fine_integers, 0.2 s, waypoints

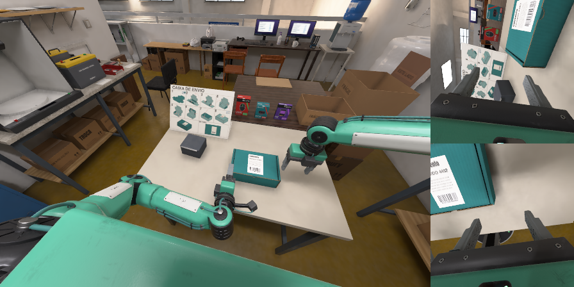R 530 -222 179, -1 0 -100, 3 -100 0, 80. L 456 34 152, 96 2 -28, -28 0 -96, 80. Base. Camera 133 18 679, 67 16 -73, 24 -97 0
52953,-22206,17909,-31392,-399,185,7969,45574,3397,15206,-14255,13990,-10467,8011,0,0,0

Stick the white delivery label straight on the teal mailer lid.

done
